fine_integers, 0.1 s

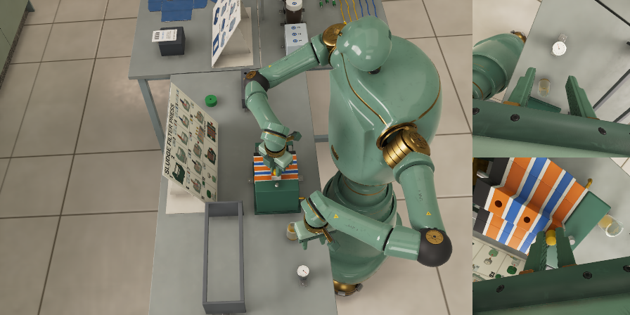R 381 29 191, -1 0 -100, -50 87 0, 15. L 368 339 239, 1 0 -100, 100 -1 1, 46. Base. Camera 668 910 1584, -10 -57 -81, -96 27 -7
38140,2922,19131,8087,-30290,39,1455,36818,33915,23946,22266,22145,130,4558,0,0,0

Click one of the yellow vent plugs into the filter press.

38185,2938,19187,8086,-30285,39,3155,36840,33942,23914,22263,22148,129,4558,2,1,0
